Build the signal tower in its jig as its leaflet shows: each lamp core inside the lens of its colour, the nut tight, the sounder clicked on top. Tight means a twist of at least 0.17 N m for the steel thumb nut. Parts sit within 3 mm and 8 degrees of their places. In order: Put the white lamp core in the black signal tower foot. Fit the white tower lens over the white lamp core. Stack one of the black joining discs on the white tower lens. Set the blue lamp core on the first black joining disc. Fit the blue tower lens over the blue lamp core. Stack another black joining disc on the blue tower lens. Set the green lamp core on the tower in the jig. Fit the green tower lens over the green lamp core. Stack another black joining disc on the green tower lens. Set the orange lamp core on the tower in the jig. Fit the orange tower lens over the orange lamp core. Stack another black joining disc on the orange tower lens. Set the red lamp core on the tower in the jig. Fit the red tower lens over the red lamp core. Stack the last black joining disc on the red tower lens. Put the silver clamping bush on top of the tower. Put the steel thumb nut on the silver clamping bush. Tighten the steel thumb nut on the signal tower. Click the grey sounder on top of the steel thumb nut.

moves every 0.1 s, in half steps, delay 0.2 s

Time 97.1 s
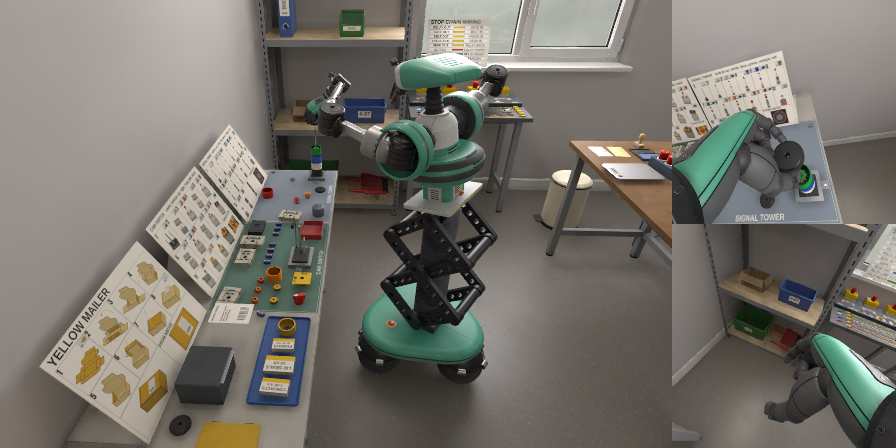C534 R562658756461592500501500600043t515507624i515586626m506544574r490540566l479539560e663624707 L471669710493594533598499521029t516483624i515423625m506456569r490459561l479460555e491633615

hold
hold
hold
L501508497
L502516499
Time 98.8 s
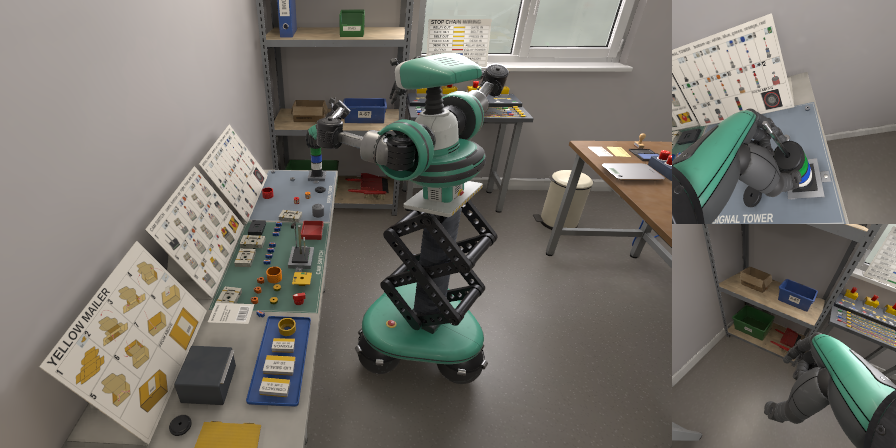C534 R562658756460592500501500600043t515507624i515586626m506544574r490540566l479539560e663624707 L471698710494595532598499521029t516484624i515423626m506456569r490459561l479460555e490646615

Lt500503500i500497500
L500500500t500506500i500494500m500500501r500500501l500500501
Lt499507500i500493500m500500503r500500502l500500502
Li500495500m500500504
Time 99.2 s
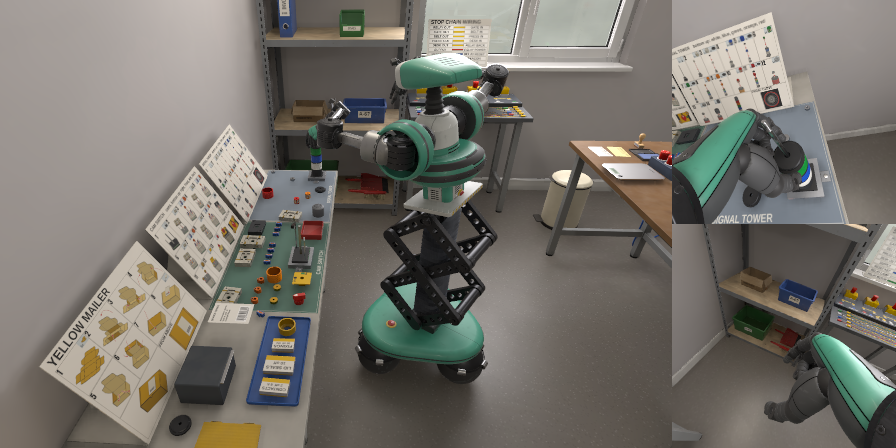C534 R562658756460592500501500600043t515507624i515586626m506544574r490540566l479539560e663624707 L471698710494595532598499521032t516485624i515421626m506456569r490459561l479460555e490646615

Lr500500502l500500502
L504494485m500500502r500500502l500500502
L510488462
L509492433t500497500i500501500r500501502l500501502
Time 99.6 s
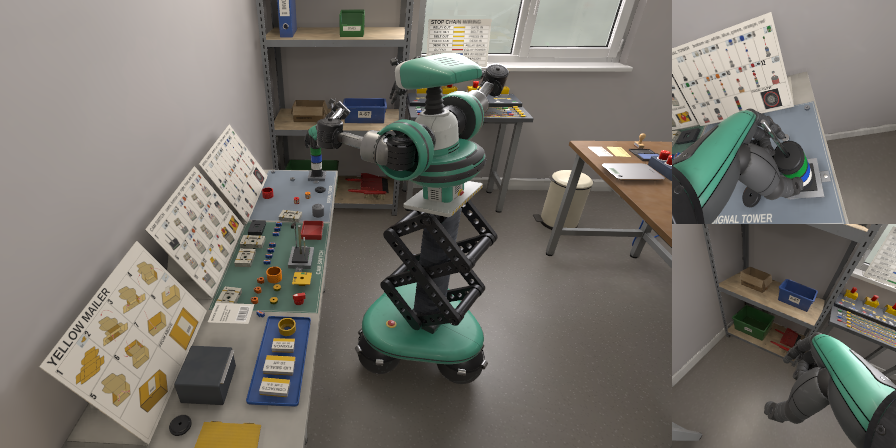C534 R562658756460592500501500600043t515507624i515586626m506544574r490540566l479539560e663624707 L471698709494595532598499521042t515492624i515414626m506456573r490459564l479460558e490646615

L503506413503500501500t500495500i500503500m500500498r500501499l500501499
L495526406t500496500i500504500m500500501r500501501l500501501e455504415
L488544410503500501500t500497500m500501500r499500500l501500500e463510418
L482552415t500499500m500500501r500500501e471516421
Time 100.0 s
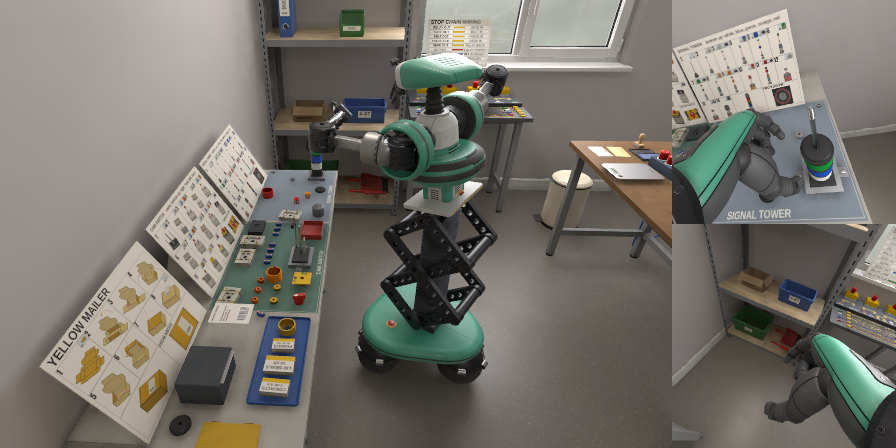C534 R562658756460592500500500600043t515507624i515586625m506544574r490540566l479539560e663624707 L473698696493594533598500521038t515489624i515416626m506456573r490460565l478461559e483646605

L480556416502500499500i500501500e476522420
L481554418502500499500t500497500i500504500m500500499r500500499l500500499e481520422
L483556417504500500500t500496500m500500501r500500501l500500501e486520420
L481552418t500496500i500505500l500500501e491516420
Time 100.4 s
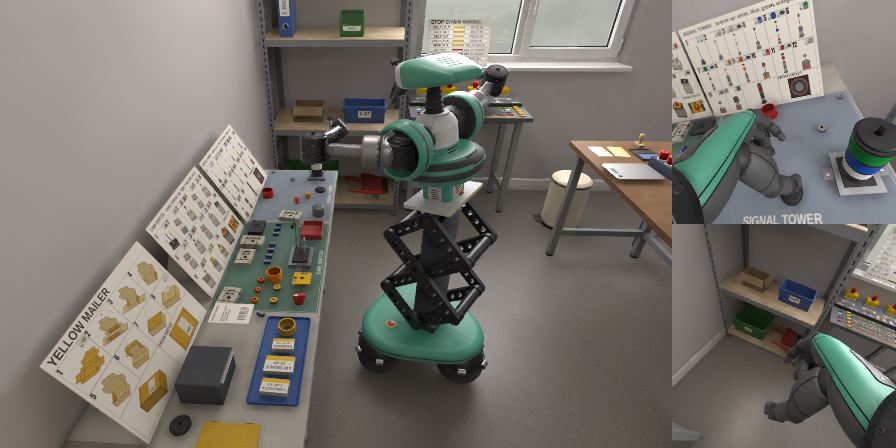C534 R562658756460592500500500600043t515507624i515586626m506544574r490540566l479539560e663624707 L469708679493594535598499521035t515488624i515418626m506457574r490460566l479461559e476648588

L481554418503500501500t500496500i500505500m500500501r500500501l500500501e495516420
L484556428503500501500t500496500i500505500e500518433
L487556448t500496500
L494546470i500504500m500500499r500500499l500500499
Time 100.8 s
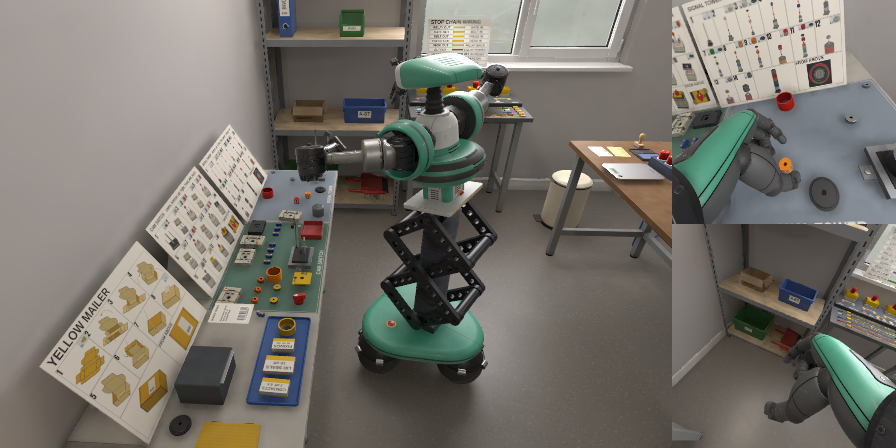C534 R562658756460592500500500600043t515507624i515586626m506544574r490540566l479539560e663624707 L465719662493593537598499521028t515483624i515424626m506457575r490460566l479461560e474652572

Lt500497499i500505499m500500497r500500497l500500498
L499504498t500499500i500501500m500499500r500499500l501500500
Li500498500m500500501r500500501
L500500500
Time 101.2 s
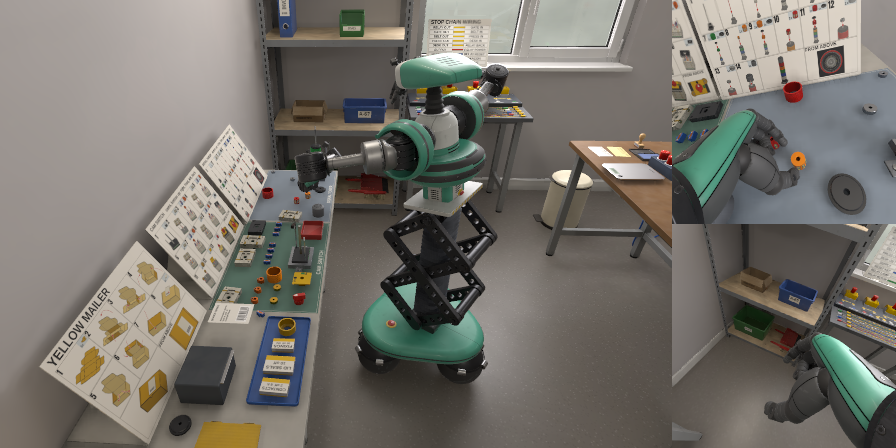C534 R562658756460592500501500600043t515507624i515586625m506544574r490540566l479539560e663624707 L464726657493592537598499521022t515480624i515429625m506457573r490460565l478461559e475655565

L501502502
L498518510
L496534518t500497500i500503500
L497544517t500492500i500509500
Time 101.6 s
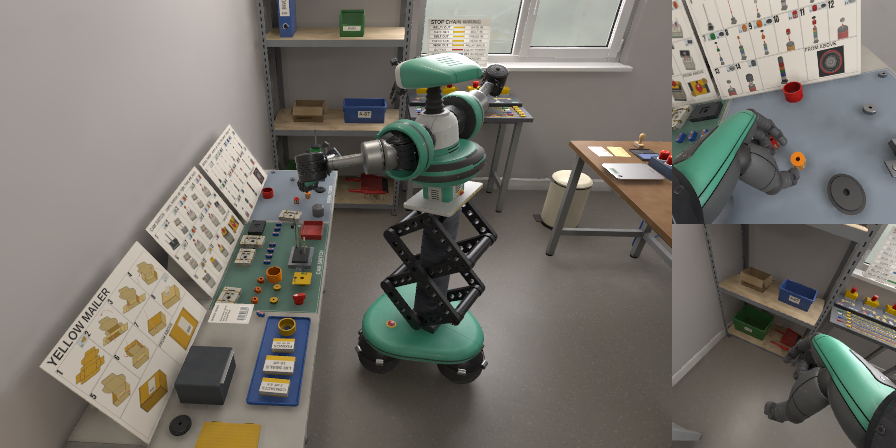C534 R562658756460592500501500600043t515507624i515586625m506544574r490540566l479539560e663624707 L464727657492592537598499521023t515479624i515427625m506457574r490460566l479461560e475655565

L498540510t500488500i500512500
L499524503t500496499i500504499m500500499r500500499l500500499
Lt500501500i500502500m500499500r499500500l499500500
Lt500498499i500505499
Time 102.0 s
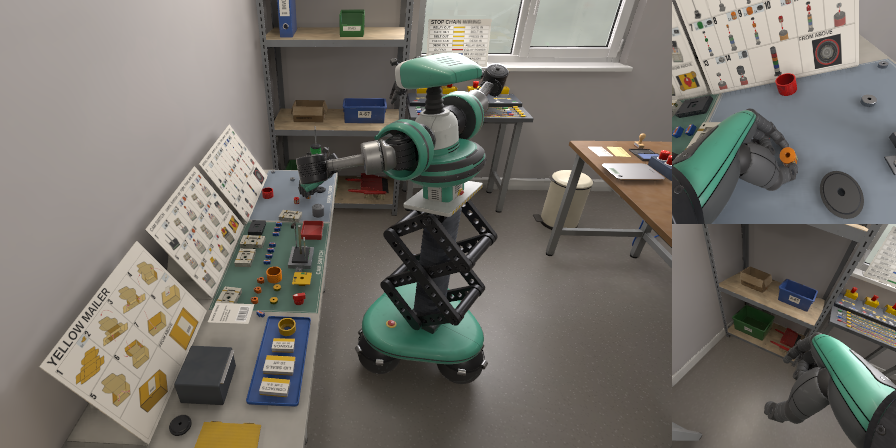C534 R562658756461592500501500600043t515507624i515586626m506544574r490540566l479539560e663624707 L463735660493593537598499521011t515471624i515435626m506457574r490460566l479461560e475659569

Lt500494499i500508499m500500497r500500498l500499498
Li501507498r501500497
Lm500500497l501499497
Lm500500497r500500497l501499498
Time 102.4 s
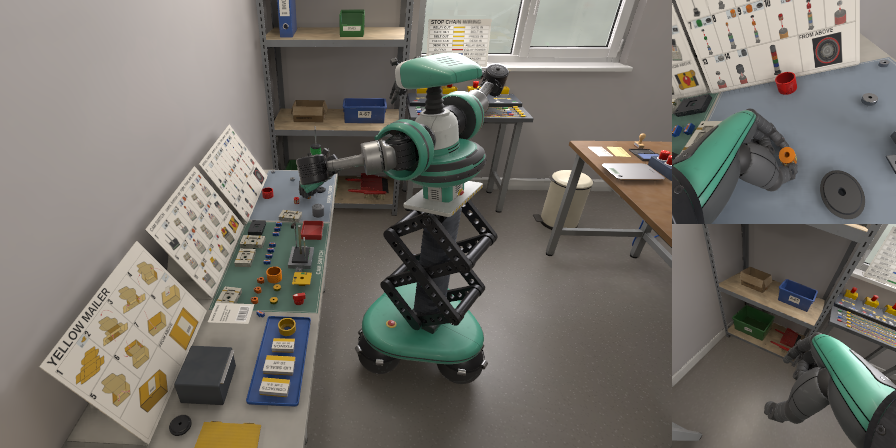C534 R562658756460592500501500600043t515507624i515586625m506544574r490540566l479539560e663624707 L463735660492592537598499521010t515472624i515437625m506456572r490460565l478461558e475660570

L500492500m500500497r500500497l500500498e498490501
L500480500i500505499m500500497l500500498e497484499
L502456504e496478497
L501428511t501494499m500500498r500499498l500499498e495472498
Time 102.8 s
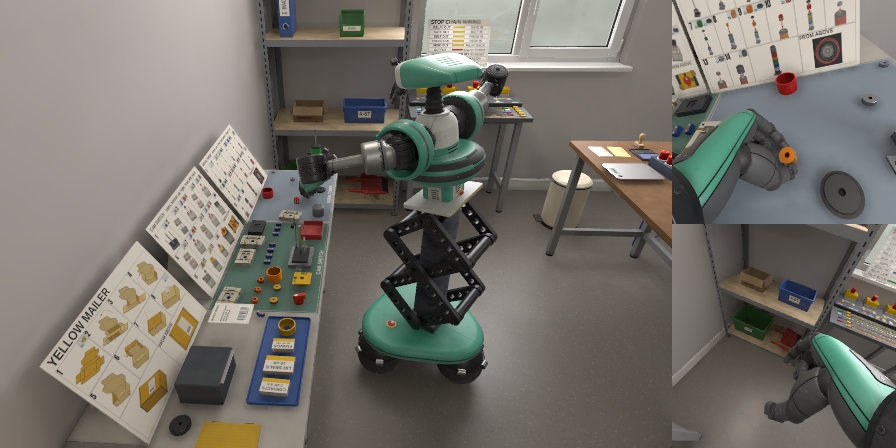C534 R562658756460592500501500600043t515507624i515586626m506544574r490540566l479539560e663624707 L463734660492592537598500521010t515472624i516438625m507456569r490460561l479460556e475659570

L505404527e495464512
L507392550e497462533
L513386570e500460554
L513388579e504458565
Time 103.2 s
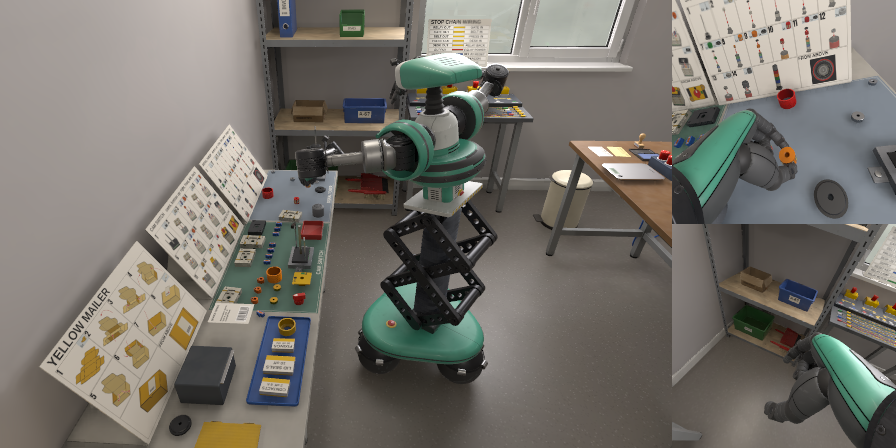C534 R562658756461592500501500600043t515507624i515586626m506544574r490540566l479539560e663624707 L464719664492592538598500521010t515472624i515437625m507456567r490459559l478459553e474654570

L513388579e508456570
L512388577e514454572
L512386577e518454571
L512388577e524452571
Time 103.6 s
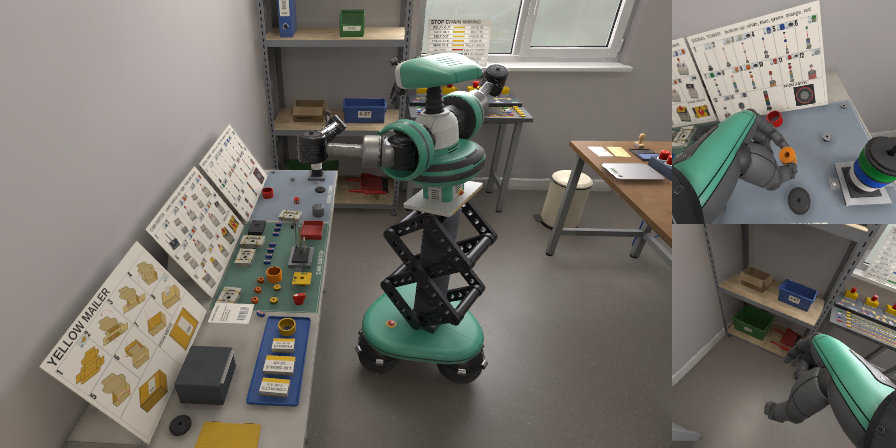C534 R562658756461592500501500600043t515507624i515586625m506544574r490540566l479539560e663624707 L466700677492592537598499521010t515472624i515437625m507456566r490459559l478459553e475646582

L516394580
L516404584
L516430584
L513462579
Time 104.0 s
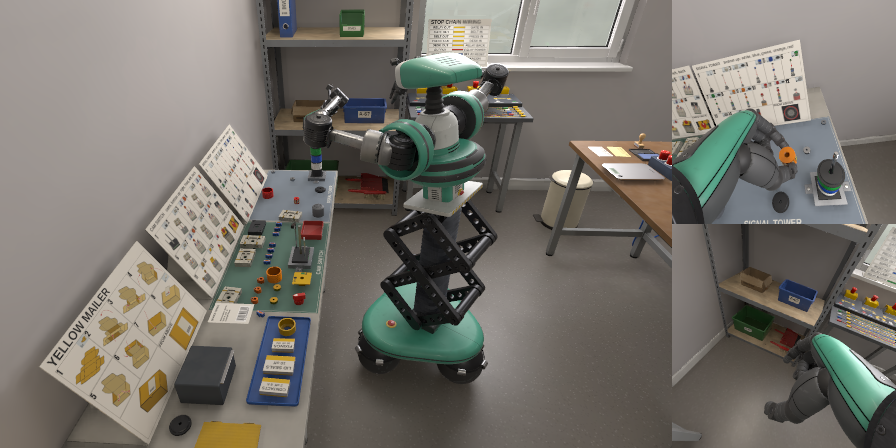C534 R562658756461592500501500600043t515507624i515586625m506544574r490540566l479539560e663624707 L469675695493592537598499521010t515472624i515437625m507456566r490459559l478459553e480636597

L510488560
L505500531
hold
hold
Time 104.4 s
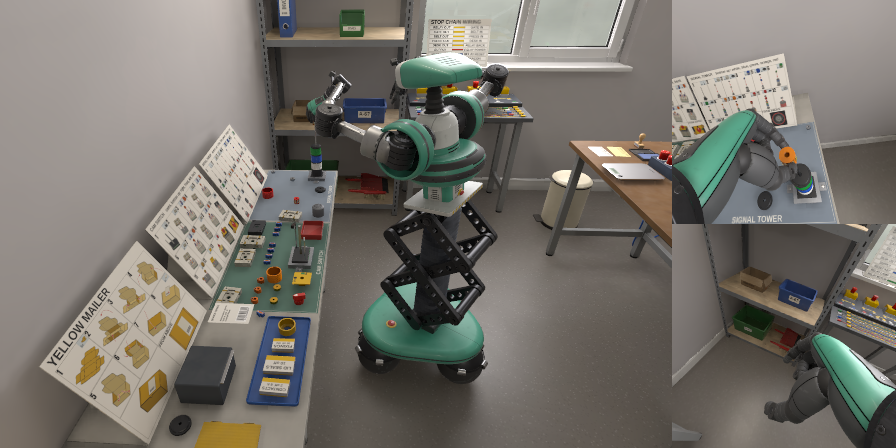C534 R562658756461592500501500600043t515507624i515586625m506544574r490540566l479539560e663624707 L472668709493593537598499521010t515472624i515437625m507456566r490459559l478459553e489633611

hold
L497508499502500499500
L496516500501500497500
L496522500
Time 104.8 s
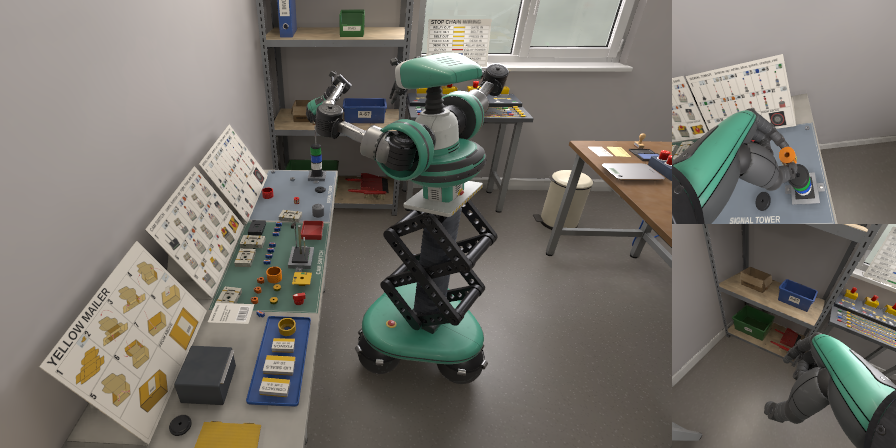C534 R562658756461592500501500600043t515507624i515586625m506544574r490540566l479539560e663624707 L471668709492592538598500521010t515472624i515437625m507456566r490459559l478459553e489633612

L497524499e497506499
L501542497e496510496
L502560499
L500574500
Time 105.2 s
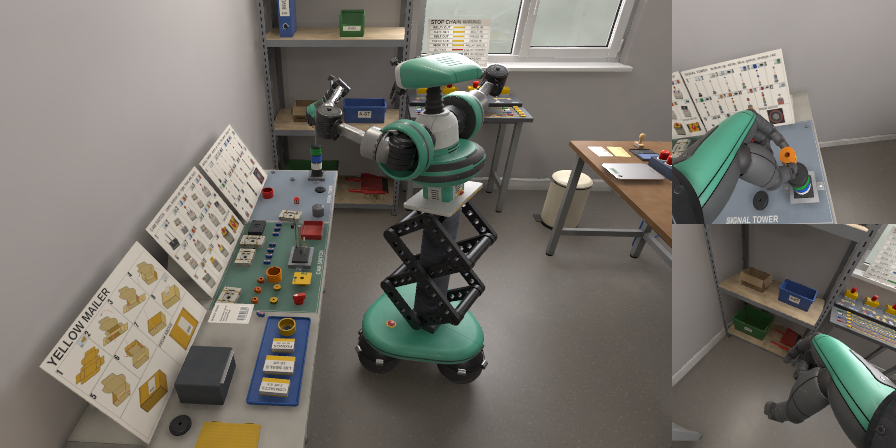C534 R562658756460592500501500600043t515507624i515586625m506544574r490540566l479539560e663624707 L471672710493592538598498521010t515472624i515437625m507456566r490459559l478459553e489635612

L500582500
L500568500
L502550499t500496499i501504499r500499500
L500526500t500498500i500501500r500499500
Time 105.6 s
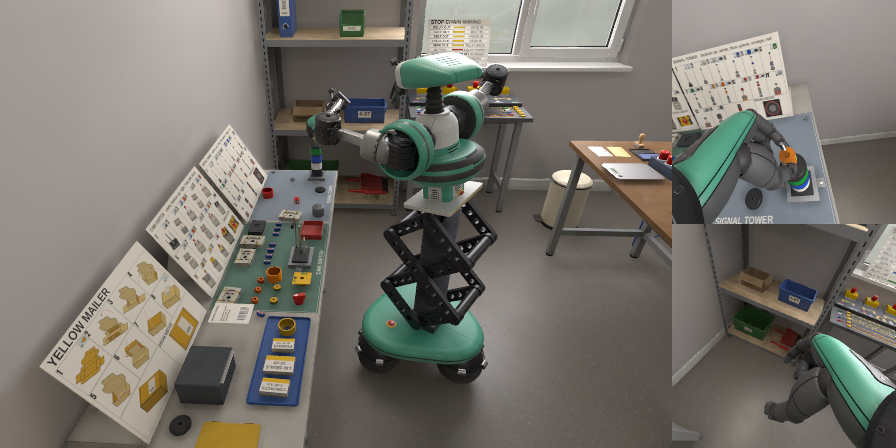C534 R562658756460592500501500600043t515507624i515586626m506544574r490540566l479539560e663624707 L471688709493592538598498521010t515472624i515437625m507456566r490459559l478459553e488641612

L500514500t500501500i500499500r500501500
L500504500t500501500i500499500r500501500
Lt500502500i500498500
Lt500502500i500497500
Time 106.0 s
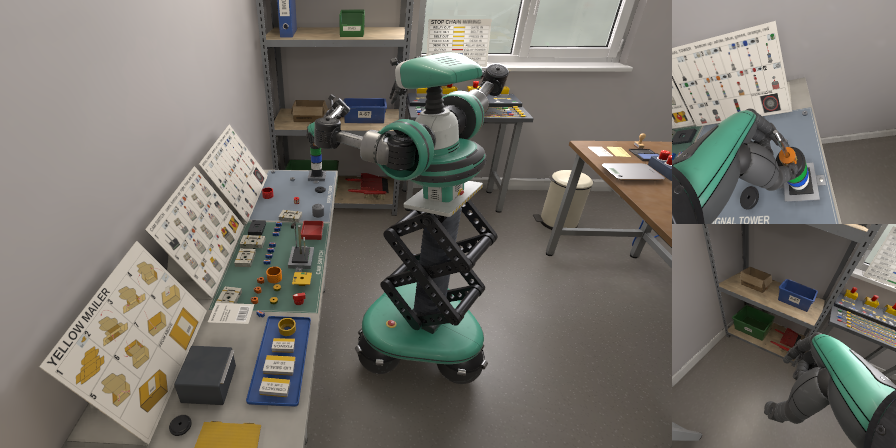C534 R562658756460592500501500600043t515507624i515586625m506544574r490540566l479539560e663624707 L471693709493592538598498521012t515473625i515437626m507456566r491459559l478459553e488644612

Lt500505500i499493500m500500501r500500501l500500501
Lt500506500i499492500m500500502r500500503l501502503
Li500494500r500500504l500501504
Lm500500502l500500503
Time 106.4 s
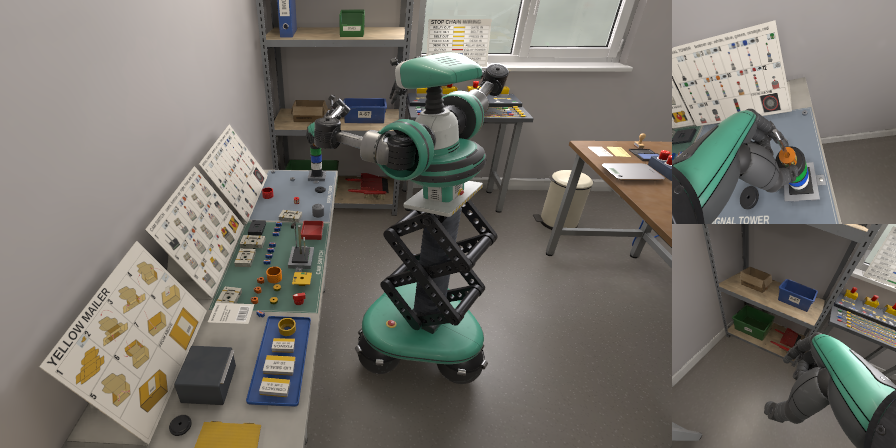C534 R562658756460592500501500600043t515507624i515586626m506544574r490540566l479539560e663624707 L471693710493592538598498521016t515475625i515433626m507456566r491459559l478459553e488644612

Lm500500506r499500503l500500502
L504496482l500500502
L511488454r500500502e475486463
L505486421i500499500r500500502e459484431
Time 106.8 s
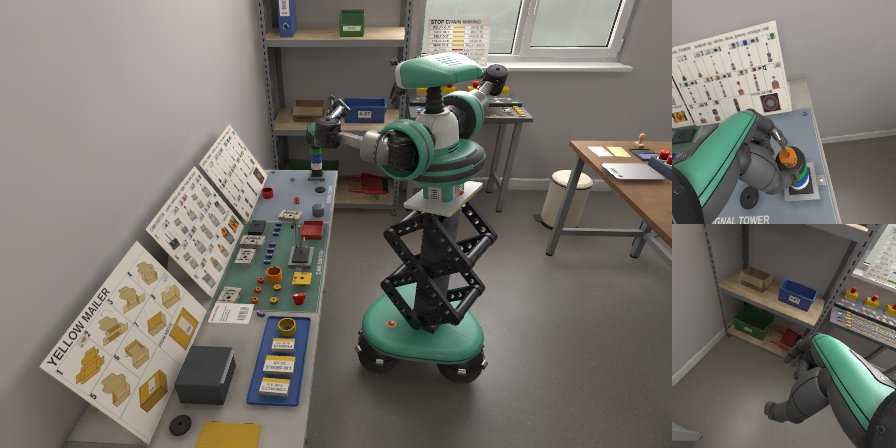C534 R562658756460592500501500600043t515507624i515586626m506544574r490540566l479539560e663624707 L471693709493592538598498521023t515480624i515427626m507456572r490460564l478460558e488644612

L493494394500504500500l501501501e450490400
L475508376499508498500t500501500i500499500e449500378
L463518369499510498500i500499500e457504361
L455526366499510498500t500502500i500498500e470508356
